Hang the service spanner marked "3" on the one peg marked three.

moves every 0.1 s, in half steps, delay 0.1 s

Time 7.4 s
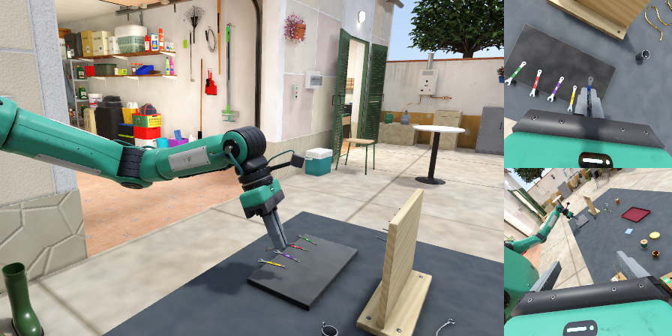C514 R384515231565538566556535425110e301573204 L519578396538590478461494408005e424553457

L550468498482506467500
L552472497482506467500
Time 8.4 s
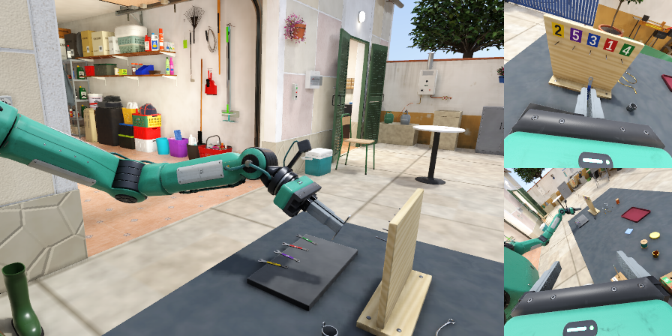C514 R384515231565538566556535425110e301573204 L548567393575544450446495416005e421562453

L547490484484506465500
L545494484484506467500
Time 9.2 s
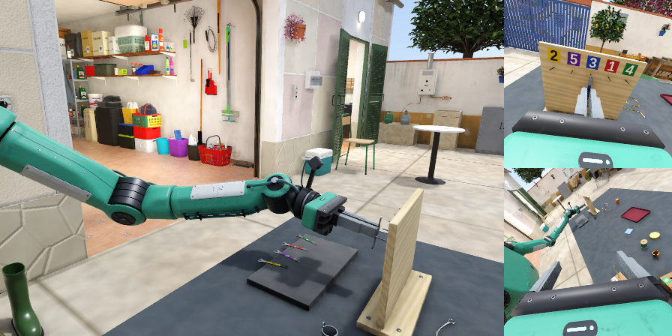C514 R384515231565538566556535425110e301573204 L562566387580513442441500419005e427569435

hold
hold
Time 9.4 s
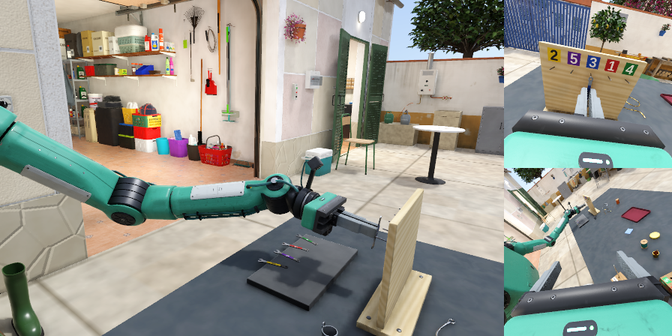C514 R384515231565538566556535425110e301573204 L562566387580514442441500419005e427569436

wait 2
L498496502
L498494502
hold
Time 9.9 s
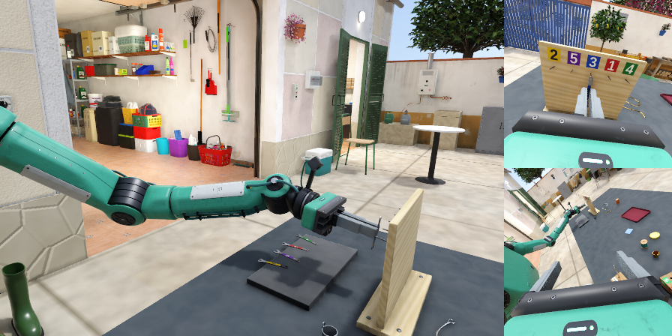C514 R384515231565538566556535425110e301573204 L562566387580514442441500419005e427569436

hold
hold
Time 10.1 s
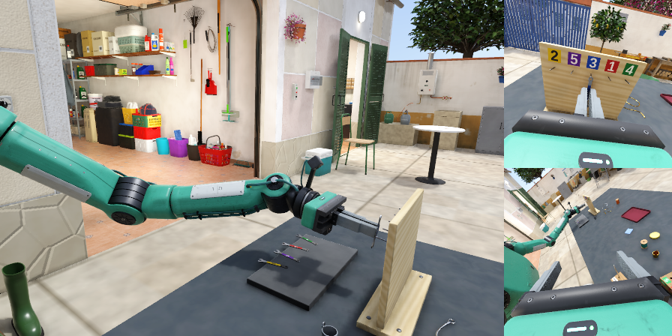C514 R384515231565538566556535425110e301573204 L562566387580514442441500419005e427569436

L502500496500502500500
L506500490
L508500490500502500500
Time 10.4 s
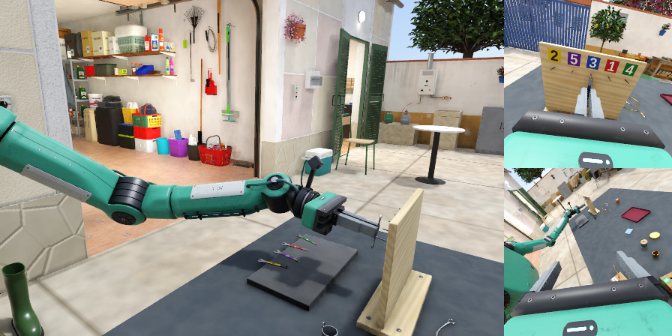C514 R384515231565538566556535425110e301573204 L562566387580514441441500419005e427569435

L506498494
L506498496
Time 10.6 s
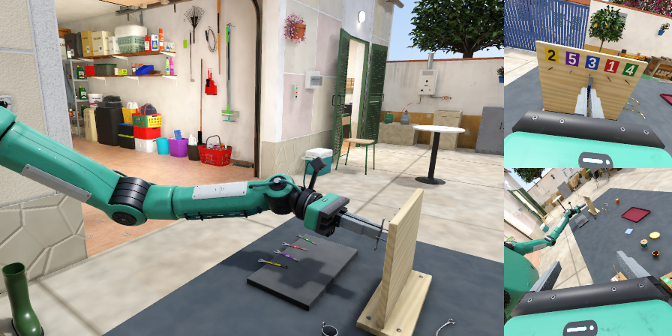C514 R384515231565538566556535425110e301573204 L563566385579514441440500420005e428569434

L506500496
L506500494
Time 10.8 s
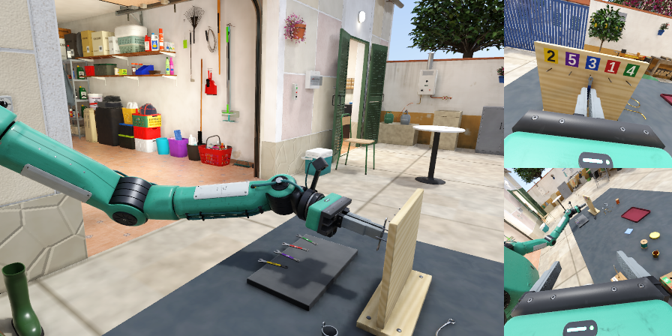C514 R384515231565538566556535425110e301573204 L564566385579514441440500420005e429568433

L506500496
hold
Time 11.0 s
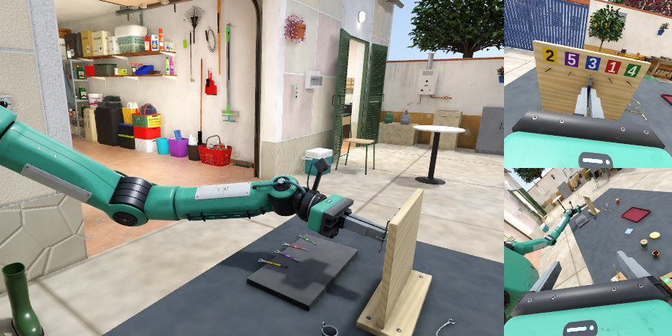C514 R384515231565538566556535425110e301573204 L565566384579514441440500420005e430568431

L500496500
hold
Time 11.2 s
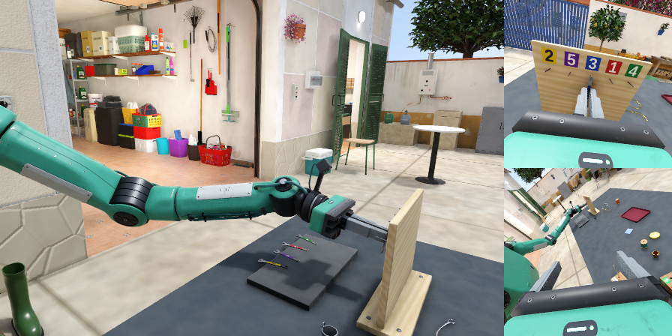C514 R384515231565538566556535425110e301573204 L565567384579514441440500420005e430568431

hold
L504498496496500496500
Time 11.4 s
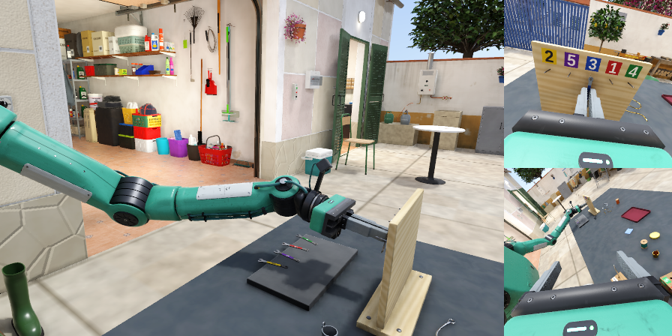C514 R384515231565538566556535425110e301573204 L565566384579514441440500420005e430568431

L512500491494500490500
L513500489493500488500
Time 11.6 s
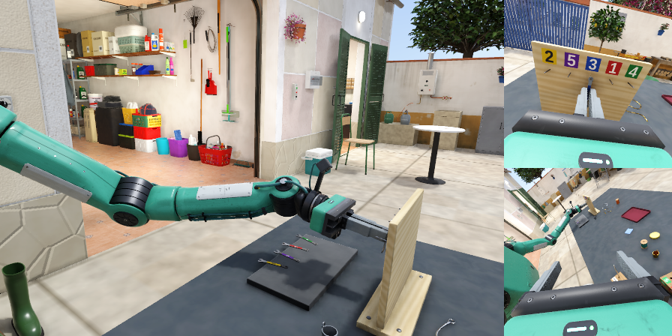C514 R384515231565538566556535425110e301573204 L566566384579513440440500420005e430568430

L510502492494500492500
hold
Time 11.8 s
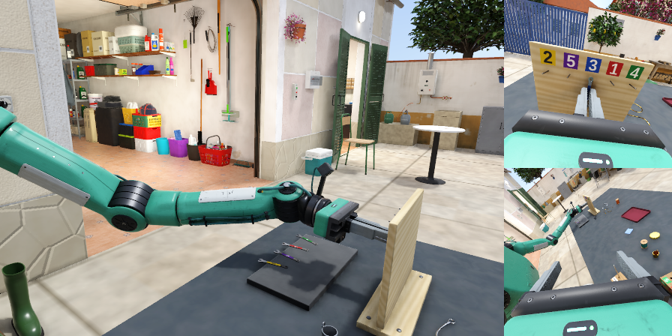C514 R384515231565538566556535425110e301573204 L568567382580507440440500420005e431569424

hold
hold
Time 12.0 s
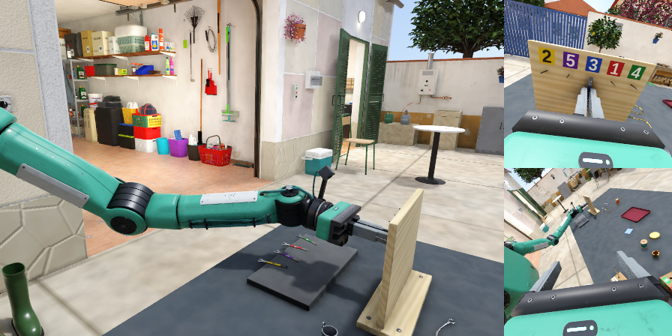C514 R384515231565538566556535425110e301573204 L568567382580506440440500420005e432569424

hold
hold
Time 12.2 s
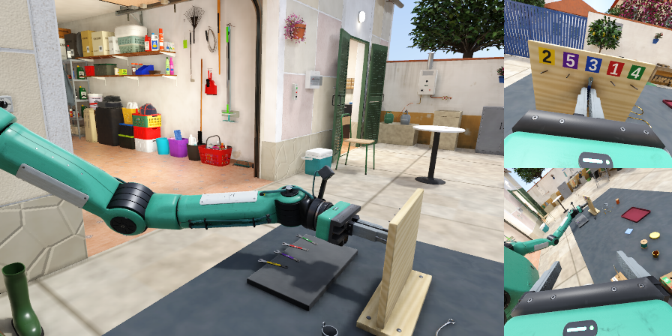C514 R384515231565538566556535425110e301573204 L568567382580506440440500420005e432569424

hold
L498496500500500498521
hold
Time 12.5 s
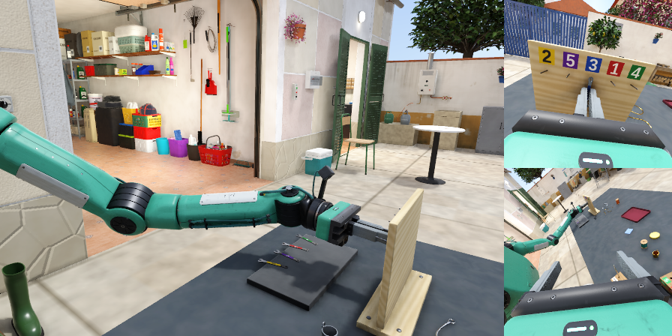C514 R384515231565538566556535425110e301573204 L568567382580506440440500420008e432569424

hold
L498498502
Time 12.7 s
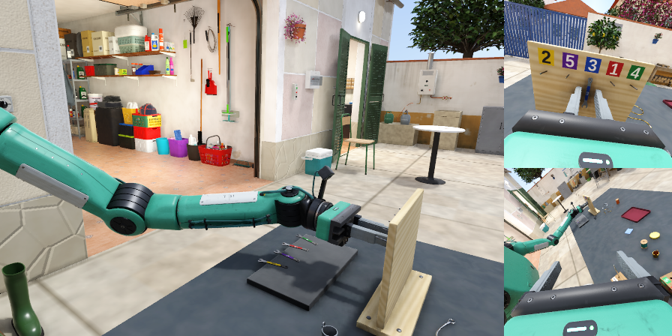C514 R384515231565538566556535425110e301573204 L568567382580505440440500420026e432570423

L492498506500500500514
L485498513
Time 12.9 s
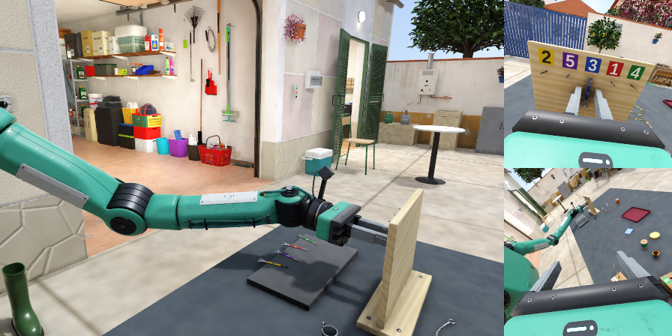C514 R384515231565538566556535425110e301573204 L568567382580505440440500420036e432570423

L469496524502500504540
L454492534506500510540
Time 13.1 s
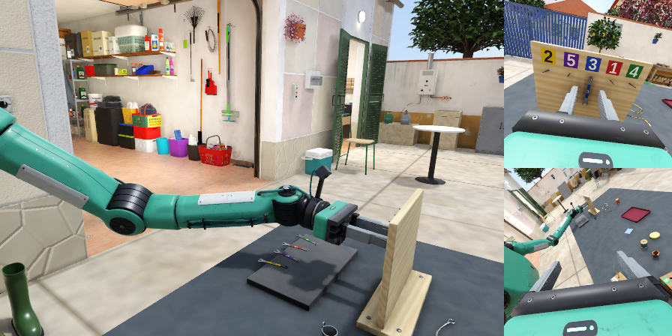C514 R384515231565538566556535425110e301573204 L566567383580506440440500420050e430570425

L442484545513500515540
L432480549517500521530e463468608
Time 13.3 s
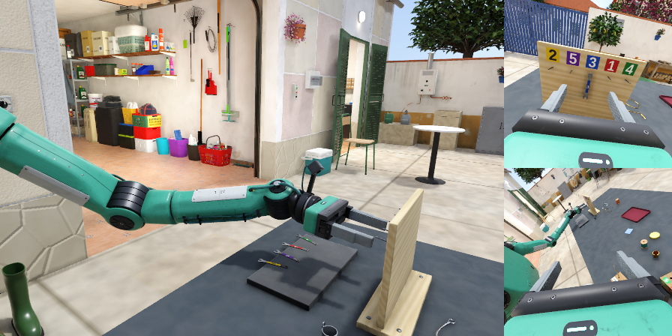C514 R384515231565538566556535425110e301573204 L559566388579513441440500420080e425570438

L434476547517500523500
L444476541517500523500
